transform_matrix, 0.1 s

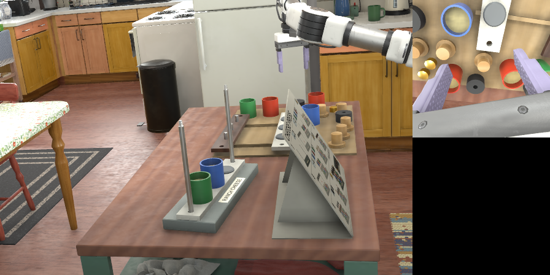R 672 -417 1068, 0 0 -100, 94 35 1, 79. Base. Camera 530 1575 1501, 22 -92 -31, -98 -20 -10
matrix: -0.352 0.936 0.005 0.672 0.936 0.352 0.003 -0.417 0.002 0.005 -1.000 1.068; gripper: 0.079
base: 0.000 0.000 0.000

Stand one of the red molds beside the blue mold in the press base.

matrix: -0.384 0.923 0.004 0.641 0.923 0.384 -0.005 -0.479 -0.006 0.002 -1.000 1.055
